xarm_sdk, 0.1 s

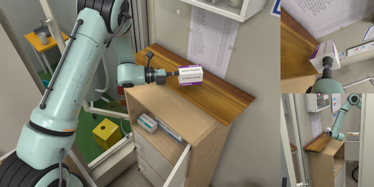R 836 38 440, 78 -63 -3, -8 -15 98, 0. Camera 337 -382 996, 41 57 -71, 76 -65 -8
arm.set_servo_cartesian([836.1, 38.2, 439.8, 91.8, -9.8, 51.0])
arm.set_gripper_position(0)

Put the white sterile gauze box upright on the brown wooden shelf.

arm.set_servo_cartesian([868.7, 39.3, 430.6, 92.0, -9.9, 51.4])
